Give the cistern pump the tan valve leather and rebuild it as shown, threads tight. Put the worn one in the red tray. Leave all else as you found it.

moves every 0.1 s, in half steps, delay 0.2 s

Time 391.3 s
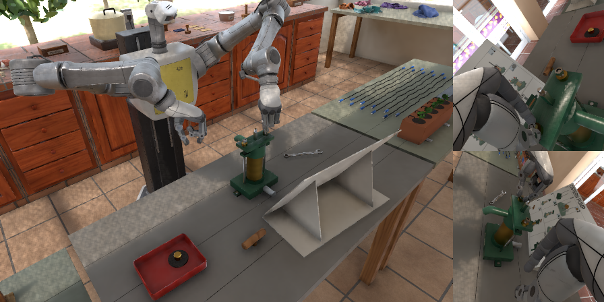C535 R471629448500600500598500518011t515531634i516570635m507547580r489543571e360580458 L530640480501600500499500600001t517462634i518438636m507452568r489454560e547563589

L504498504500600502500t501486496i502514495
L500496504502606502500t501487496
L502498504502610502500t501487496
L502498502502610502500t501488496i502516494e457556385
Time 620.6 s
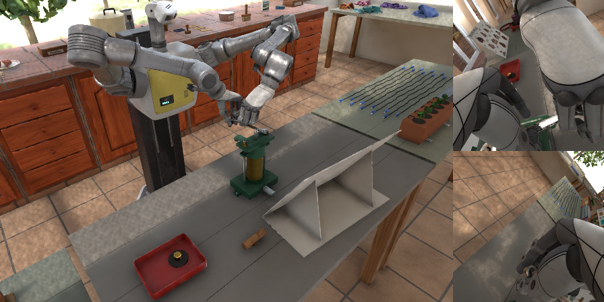C535 R501645503513598489566500576005t517540634i526561636m507561635r489544571e402562466 L515640491483598508560504580009t517467622i518431624m506453580r489457571e559583591

R529496536498528500500 L513500517500528502500
R533496538498528500500 L513498519500528502500e503524482
R522496526498520500500 L509498513500520500500
R509496513
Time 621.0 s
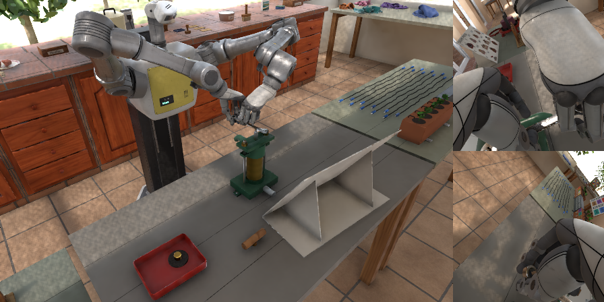C535 R504645506511599487574500567006t517540634i526561636m507561635r489544571e407553474 L516640492484598511569504572009t517467622i518431624m506453580r489457571e560587589

R502498504500502498500
R500498504
Rt502509497
R502498506
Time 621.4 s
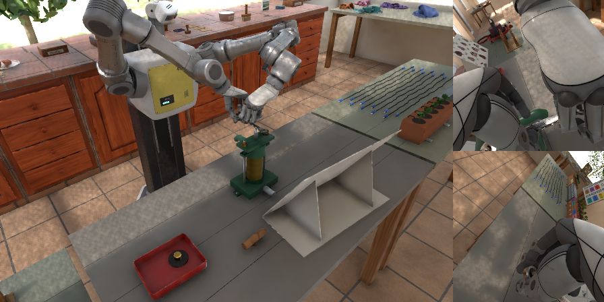C535 R507645509510599486580500560006t517539634i526561636m507561635r489544571e412545484 L518640494485598512575504566009t517467622i518431624m506453580r489457571e560588588

R513498513500504500500 L505498508500512500500
R524498522500510500500 L511498513500524500500
R534496527498512500500 L515500515500530500500
R536496527498512500500t502510498 L517500515500528500500
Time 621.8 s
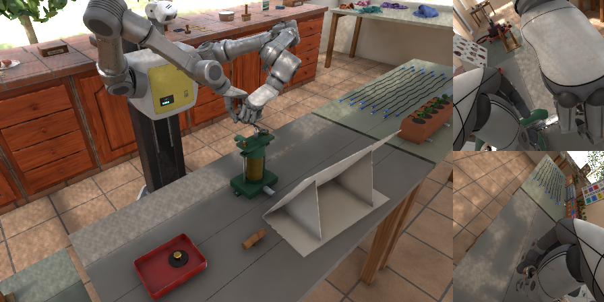C535 R508645509510599486581500559006t517539634i526561636m507561635r489544571e413544486 L518640494485598512577504564009t517467622i518431624m506453580r489457571e560588588

R526498520498508498500 L511498509500520500500
R513498509
hold
R502496504500500500500t502512497
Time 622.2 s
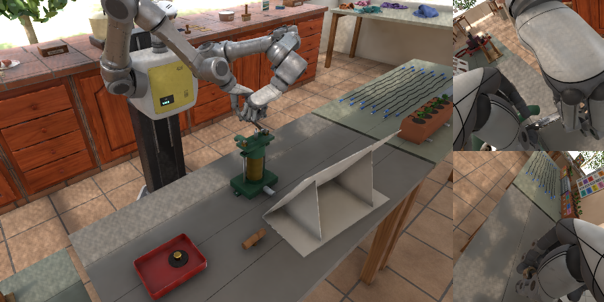C535 R513645513509599485585500553007t516538635i526561636m507561635r489544571e423537503 L521640497488598515588504548009t517467622i518431624m506453580r489457571e560592585

L500500502
hold
hold
Rt502511496
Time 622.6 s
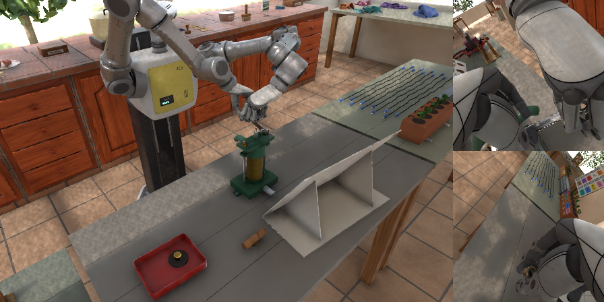C535 R513645513509599485585500552006t517539635i526561636m507561635r489544571e423536504 L521640496488598515588504548009t517467622i518431624m506453580r489457571e560592584

R508498505 L500498502500504500500
R517498511500504500500 L506498506500512500500
R527498516500508500500 L511498507500520500500e494508480
R533498517498510500500 L513498509500522500500e492506477
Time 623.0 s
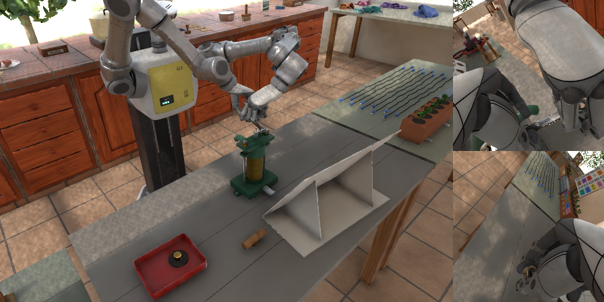C535 R514645513509599485585500552005t517540634i526561636m507561635r489544571e423536503 L521640497488598515588504547009t517467622i518431624m506453580r489457571e560593584

R529498516 L511498507500518500500
R517498511500504498500 L506500504500510500500
Rt502510497
hold
